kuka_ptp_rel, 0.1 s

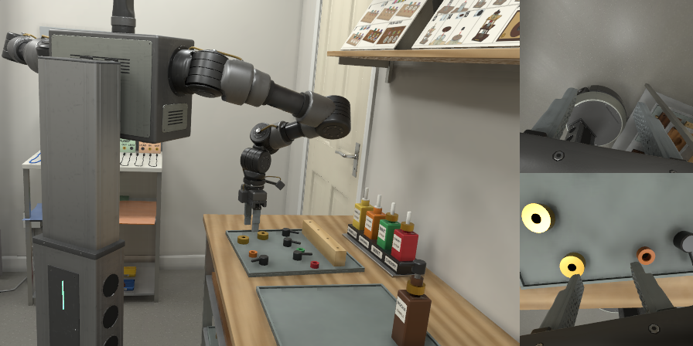R joints 70 51 -114 131 -67 -35 30, 297 -313 90, 0 0 -100, -69 -72 0, 56. L joints 102 69 -115 109 -76 0 -6, 427 481 235, 0 0 -100, 70 -72 0, 68. Torso joints 870. Base. Camera -1059 -902 598, 90 38 -22, 40 -91 7

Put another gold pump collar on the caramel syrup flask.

R: PTP_REL {A1 -0.14, A2 0.48, A3 0.09, A4 -0.19, A5 0.41, A6 0.06, A7 -0.85}
L: PTP_REL {A1 0.11, A2 -0.12, A3 0.05, A4 0.37, A5 -0.20, A6 -0.08, A7 0.48}
SET_base({forward 0.0, left 0.0, turn_left 2.23})
